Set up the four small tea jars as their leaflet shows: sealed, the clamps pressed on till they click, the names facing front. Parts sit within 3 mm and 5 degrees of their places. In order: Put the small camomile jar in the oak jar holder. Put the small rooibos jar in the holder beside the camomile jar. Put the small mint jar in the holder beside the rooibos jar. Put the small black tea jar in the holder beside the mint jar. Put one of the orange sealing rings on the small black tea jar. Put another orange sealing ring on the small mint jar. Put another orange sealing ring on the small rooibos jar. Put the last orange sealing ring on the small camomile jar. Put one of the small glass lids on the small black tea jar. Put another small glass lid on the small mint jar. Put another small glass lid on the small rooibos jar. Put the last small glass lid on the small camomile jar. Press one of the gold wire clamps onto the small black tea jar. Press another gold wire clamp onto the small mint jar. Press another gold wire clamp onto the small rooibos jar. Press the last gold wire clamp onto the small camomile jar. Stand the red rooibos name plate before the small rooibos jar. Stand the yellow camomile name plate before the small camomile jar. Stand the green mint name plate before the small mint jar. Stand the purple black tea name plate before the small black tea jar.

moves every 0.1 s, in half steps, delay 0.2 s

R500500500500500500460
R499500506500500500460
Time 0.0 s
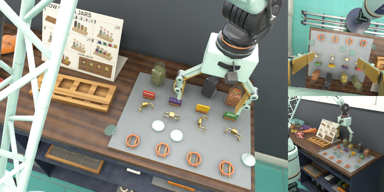C552 R562647357500600500404500529176e496478308

R498500515500500500460
R496506535500500500460
R494516554500500500460
R493530577500500500460
R489540591500502500460
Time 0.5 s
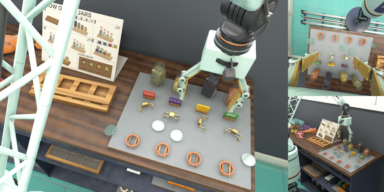C552 R561649364500600500404500529135e497480312

R490544601502502501460
R487544603503502499460
R489542602503502499464
R488544604
R489544602504502500500
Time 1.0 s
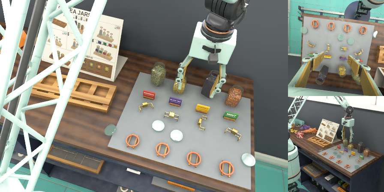C552 R558659389500600498405500531091e502490332

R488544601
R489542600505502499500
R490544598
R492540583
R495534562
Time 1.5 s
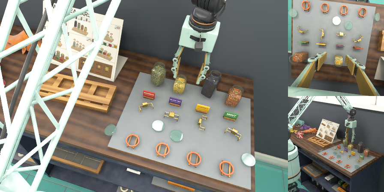C552 R556671415500600498405500532084e504503351

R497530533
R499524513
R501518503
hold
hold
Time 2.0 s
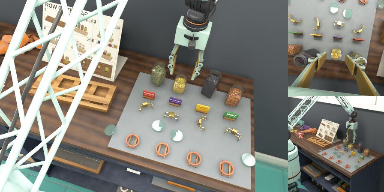C552 R555678424500600499405500532084e506509358

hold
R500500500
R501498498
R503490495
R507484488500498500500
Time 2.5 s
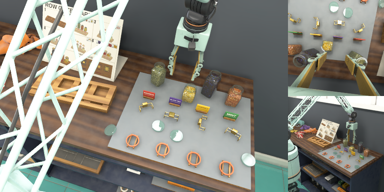C552 R555678424500600500405500532084e506509357

R513488482500494500500
R515498478499494502500
R511510485
R504516493
R500514500
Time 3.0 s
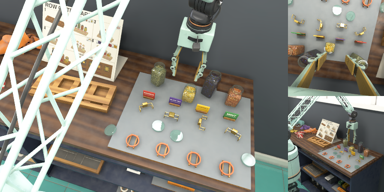C552 R557676420499600500404499529084e507507355

hold
hold
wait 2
R502490497
R505482491
R517480475501502498500
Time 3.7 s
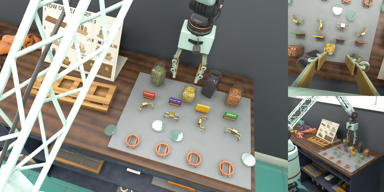C552 R557678420499600500404499529084e508508355

R527486460500504500500
R531498458500504500500
R526508467
R515518481
R504518493
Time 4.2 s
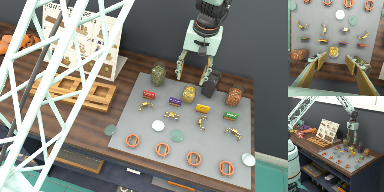C552 R563675411500600501405500531084e510505349

R500512500
R500506500
hold
hold
hold
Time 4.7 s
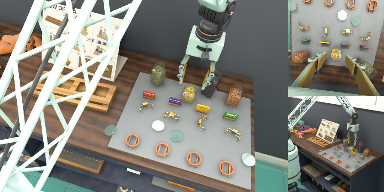C552 R564678410500600500405500531084e512506350

R498508499
R499520497
R501542498
R500556500
R500560500
R500552500
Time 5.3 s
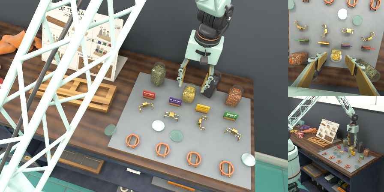C552 R564686410500600500405500531084e514511353

R500538500
R500524500
R500510500
hold
hold
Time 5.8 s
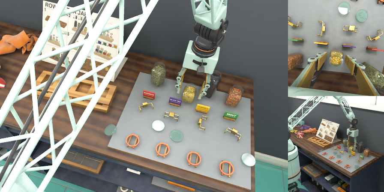C552 R564695410500600500405500531084e517516357

R500500500500502500466
hold
R500500500500500500500
hold
hold
hold
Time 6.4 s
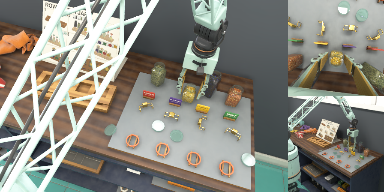C552 R564695410500600500405500532058e517516357

hold
hold
R500490500500500500490
R500476500
R494450499
R488432497
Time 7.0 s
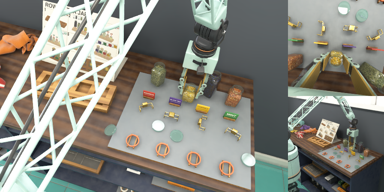C552 R564693410500600500405500532056e517514356

R470424492
R451430488
R428452484499498502500
R411472483499496502500
R396494484
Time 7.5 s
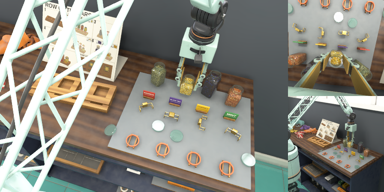C552 R554676408501600501405500531056e506501348

R389502484498496503500
R387506488498496503500
R388506491498496503500
R386506497
R387506500498496503500
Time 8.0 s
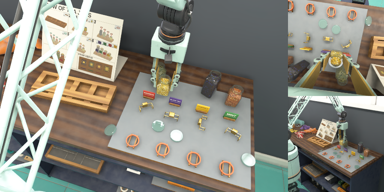C552 R526676404502600501404501528056e490494348

R387508504
R388506507500496504500
R387506511
R388506514500496504500
R388508518
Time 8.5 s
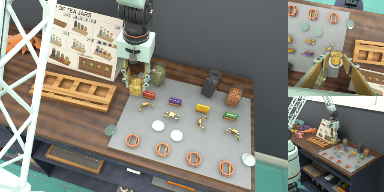C552 R497678405502600500403502525056e473490352

R388508523500498504500
R393506526500498504500
R402506526
R424512523
R447516516
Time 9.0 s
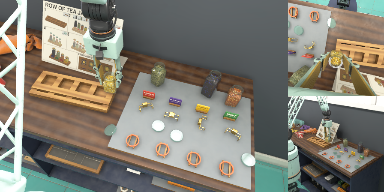C552 R469680411502600499403502524056e456491357

R474520508
R491520504
R501514503
hold
hold
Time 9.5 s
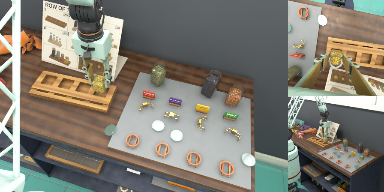C552 R462684413500600500403500524056e454494362

hold
hold
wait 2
R500508500
R498516499
R497526501
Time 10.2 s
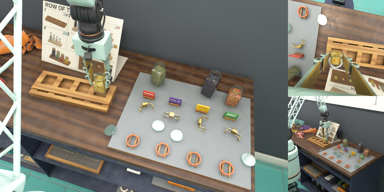C552 R462685413500600500403500524056e454494362

R498528499
R500530500
R500528500
R500522500
R500516500
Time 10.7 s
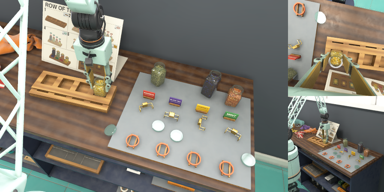C552 R462692413500600500403500524056e454499368

R500508500
hold
hold
R500502500500498500510
hold
hold
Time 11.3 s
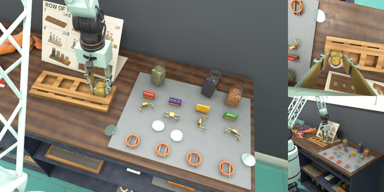C552 R462694413500600500403500523056e455500370

hold
hold
hold
R500490500
R500474500
R500450500
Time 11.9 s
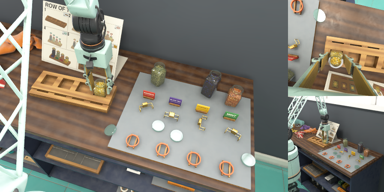C552 R462694413500600500403500523067e455500369

R501434498
R505432499
R517442498500500500517
R545458498
R574470496
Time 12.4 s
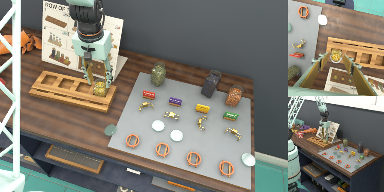C552 R463680413500600500403500523067e454491357

R599480497
R609486496
R614488494499502497500
R616488495499502497500
R615488492
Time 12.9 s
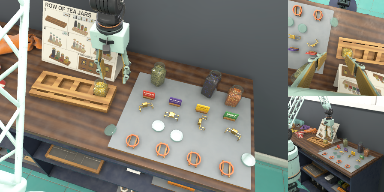C552 R484674412499600500403499523084e468489352

R617488493
R616488495500502496500
R616488495
R614488494
R615490492
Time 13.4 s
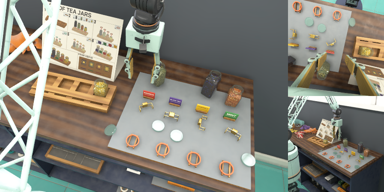C552 R517670410498600501403498524084e484491347

R617488493
R617488493499502495500
R616488495
R616490495
R616488495500502496500
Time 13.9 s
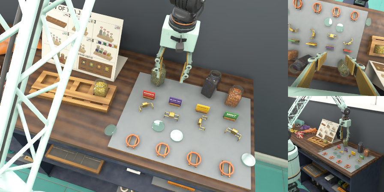C552 R544667409498600500403498525084e499496345

R617490493
R616490495
R616488495
R616490495
R614490494
